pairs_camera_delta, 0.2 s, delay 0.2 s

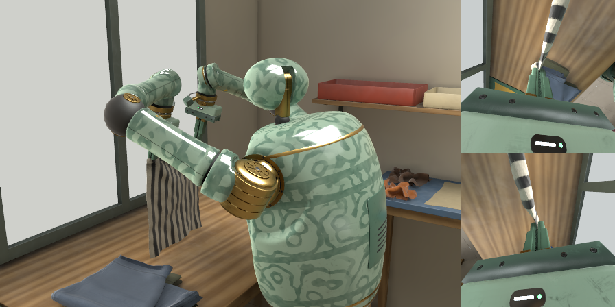R -108 -55 1640, -21 92 34, -88 -33 35, 2. L -223 3 1412, -20 92 34, 88 32 -35, 2. Base. Camera 685, -1 -97 -25

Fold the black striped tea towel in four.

R: position x=+16 y=-40 z=-25 rotation rx=+1.6 ry=-0.1 rz=+3.7 grip=-2 | L: position x=+11 y=-41 z=-23 rotation rx=+1.6 ry=+0.1 rz=+3.0 grip=-2 | base forward=+0 left=+0 turn_left=+0.0
